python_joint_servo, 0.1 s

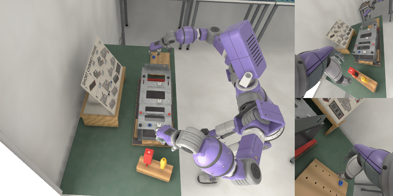R joints 113 76 -87 88 64 -57 15, 565 -495 150, -1 -29 -96, 100 -1 -1, 22, tips 15 21 125, 15 73 125, 6 43 74, -10 40 66. L joints 136 67 -70 79 110 -95 -26, 498 353 393, 0 0 -100, -68 73 0, 60, tips 15 -9 124, 24 -84 125, 6 -84 125, -10 -40 66. Torso joints 407. Base. Camera 580 769 1211, 1 -62 -78, -100 -5 3
right.servo_j([1.979, 1.319, -1.518, 1.540, 1.109, -0.992, 0.267])
right.gripper.move(0.022)
right.move_thumb(0.015, 0.021, 0.125)
right.move_index(0.015, 0.073, 0.125)
right.move_middle(0.006, 0.043, 0.074)
right.move_ring(-0.010, 0.040, 0.066)
left.servo_j([2.378, 1.164, -1.224, 1.384, 1.921, -1.650, -0.448])
left.gripper.move(0.060)
left.move_thumb(0.015, -0.009, 0.124)
left.move_index(0.024, -0.084, 0.125)
left.move_middle(0.006, -0.084, 0.125)
left.move_ring(-0.010, -0.040, 0.066)
torso.move(0.407)
base.move(0.000, 0.000, 0.000)

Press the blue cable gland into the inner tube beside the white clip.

right.servo_j([2.001, 1.324, -1.623, 1.414, 1.158, -0.854, 0.170])
right.move_ring(-0.010, 0.041, 0.066)
left.servo_j([2.386, 1.160, -1.221, 1.379, 1.920, -1.657, -0.446])
left.move_middle(0.006, -0.085, 0.125)
torso.move(0.405)
